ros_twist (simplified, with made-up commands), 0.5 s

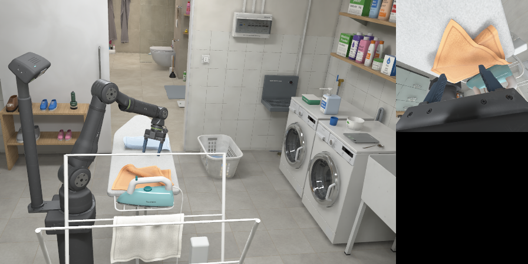R 393 260 1006, -21 -35 -91, 89 -46 -3, 78. Camera 296 -1569 1928, 17 90 -39, 98 -16 7

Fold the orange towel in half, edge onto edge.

twist: {linear: {x: 0.035, y: 0.067, z: -0.158}, angular: {x: -0.44, y: 0.20, z: -0.23}}
gripper: {position: 0.078}
